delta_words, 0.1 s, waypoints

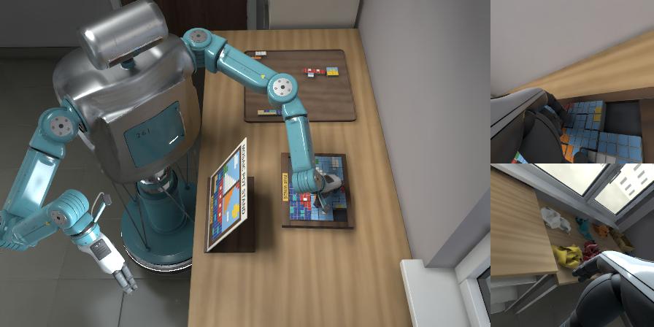R -332 1068 428, 0 100 0, 65 0 -76, 96, tips 15 -12 123, 21 106 124, 4 106 125. L 254 1275 758, 3 100 -1, -74 2 -67, 32, tips 15 -14 108, 16 -79 109, 7 -44 69. Base. Camera 1299, -1 82 58, 100 2 0

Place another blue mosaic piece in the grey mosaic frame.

R near 1 L down 2 near 2 tipaway 0 open 4t500504501i500500500m500500504 B500500499
